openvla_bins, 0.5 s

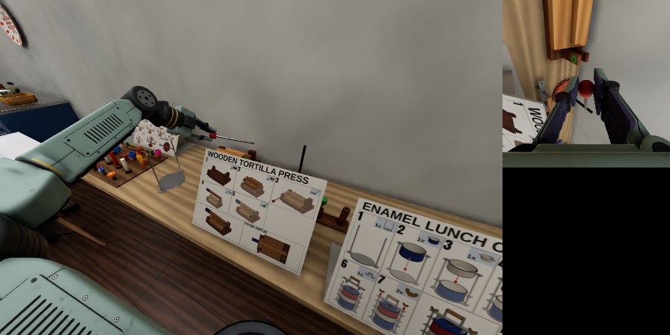R -164 -127 638, 51 14 85, 16 -98 7, 22. Base. Camera 564, 0 -81 -58

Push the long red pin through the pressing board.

83 156 156 94 91 75 0 128 128 128
